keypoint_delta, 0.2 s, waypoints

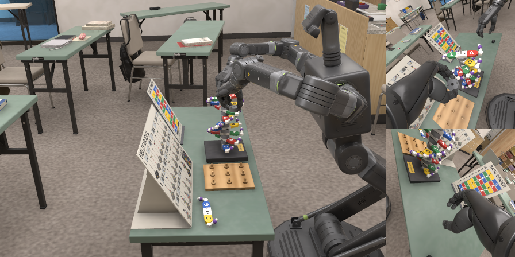R 141 662 1852, 1 100 -1, -72 0 -69, 38, tips 15 20 124, 24 73 125, 6 73 125, -10 40 66, -21 39 59. L 135 563 1446, 21 95 22, 74 -1 -67, 27, tips 15 -26 124, 24 -68 125, 6 -68 125, -10 -42 56, -22 -42 51. Base. Camera 821, -1 41 91, 100 3 0

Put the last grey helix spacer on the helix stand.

R515523537501501491497501511t500500500m500500500r500500500l501500499 L498460529481500521497500493t502480494i499511497m500510497r500500500l501501501 B500500500
